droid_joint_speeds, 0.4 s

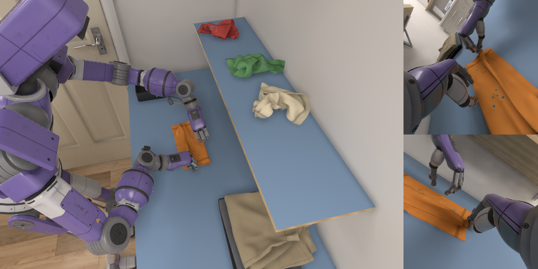R joints 51 27 -74 103 -28 -65 86, 486 -13 782, 42 8 -91, 91 3 42, 0, tips 11 48 122, 21 47 124, 1 50 126, -13 50 122. L joints 69 34 -55 73 83 -58 -71, 554 121 803, 21 1 -98, -5 100 0, 36, tips 15 -21 125, 21 -72 125, 4 -72 125, -13 -73 121. Torso joints 452. Base. Camera 416 -625 1700, 13 64 -76, 97 -23 -3

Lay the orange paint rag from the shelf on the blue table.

[0.00, 0.00, 0.00, 0.00, 0.00, 0.00, 0.00, 0.59, -0.004, -0.097, 0.016, 0.001, 0.074, 0.006, 0.001, 0.047, -0.003, 0.004, 0.036, -0.003, 0.00, 0.00, 0.00, 0.00, 0.00, 0.00, 0.00, 0.62, 0.000, 0.000, 0.000, 0.000, 0.000, 0.000, 0.000, 0.000, 0.000, 0.000, 0.000, 0.000, 0.000, 0.000, 0.000, 0.000]
